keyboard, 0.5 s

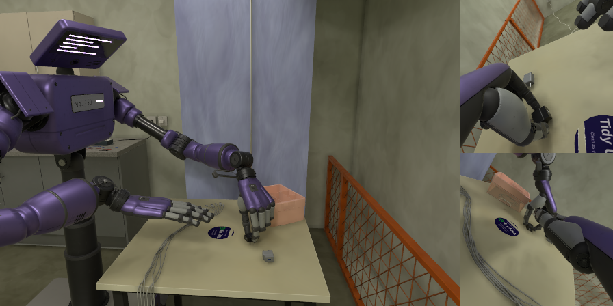R -250 611 1109, 33 94 5, 93 -33 15, 52, tips 97 182 130, 46 251 169, 7 269 178, -30 253 170, -70 215 149. L 83 650 1205, 0 100 0, -39 0 92, 19, tips 26 -50 218, 26 -116 220, 11 -76 130, -17 -70 116, -37 -68 104. Camera 1430, 0 23 97, 100 2 0

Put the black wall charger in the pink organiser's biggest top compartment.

R> x1 L> x18 thumb 1 -16 -5 index 3 17 -5 middle 0 1 -5 ring 0 0 -4 little 1 -1 -5
